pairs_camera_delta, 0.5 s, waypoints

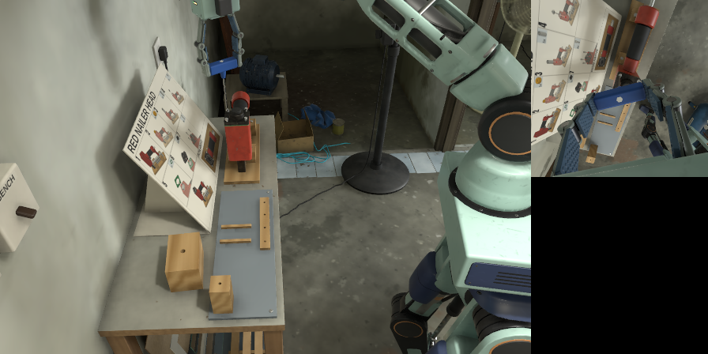R -107 -279 1054, 4 77 64, 83 -38 40, 75. Base. Camera 783, -4 -77 -64

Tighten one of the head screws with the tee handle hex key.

position x=+0 y=+1 z=+0 rotation rx=-2.6 ry=-50.0 rz=-41.6 grip=-10 | base forward=+0 left=+0 turn_left=+0.0
